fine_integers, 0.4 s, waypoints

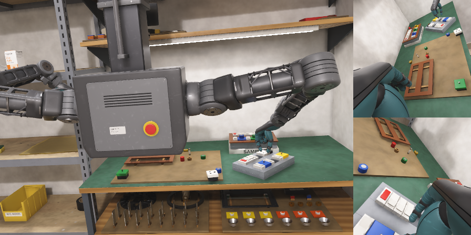R 348 -465 100, -1 0 -100, 72 70 -1, 13, tips 15 27 125, 15 66 126, 6 44 75, -10 40 66. L 321 382 329, 1 1 -100, -51 86 0, 96, tips 15 12 123, 21 -106 124, 4 -106 125, -13 -107 122. Base. Camera -924 -256 538, 97 13 -21, 12 -99 -8
34815,-46489,9981,-12202,-28881,85,1306,1495,2706,12455,1493,6625,12563,637,4398,7464,-994,4045,6600,32079,38199,32933,-8221,30185,94,9600,1504,1198,12309,2110,-10566,12423,399,-10620,12530,-1253,-10690,12154,0,0,0

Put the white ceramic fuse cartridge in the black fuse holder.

43222,-32384,10604,-15465,-27250,187,1203,1552,2811,12437,1496,6570,12552,630,4335,7397,-993,4045,6611,32111,38251,32920,-8220,30182,101,9600,1501,1195,12310,2112,-10563,12425,399,-10616,12531,-1257,-10689,12155,-3,-5,0
